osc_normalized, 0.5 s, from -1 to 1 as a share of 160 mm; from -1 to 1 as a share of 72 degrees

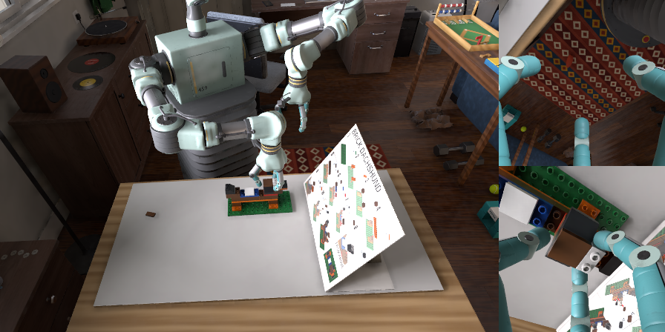R 510 12 121, -1 3 -100, 42 91 2, 44, tips 0 -43 145, 23 9 151, -20 9 150. L 348 211 198, 0 -1 -100, -65 -76 1, 90, tips 0 53 147, 46 -27 147, -46 -26 146. Base. Camera 1156 -381 906, -66 32 -68, 48 88 -5

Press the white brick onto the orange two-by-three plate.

[0.000, 0.000, 0.006, 0.000, 0.000, 0.000, 0.60, 0.000, 0.000, 0.000, 0.000, 0.000, 0.000, 0.000, 0.000, 0.000, 0.000, -0.001, 0.000, 0.000, 0.000, 0.000, -0.27, 0.000, 0.000, 0.000, 0.000, 0.000, 0.000, 0.000, 0.000, 0.000, 0.000, 0.000, 0.000]
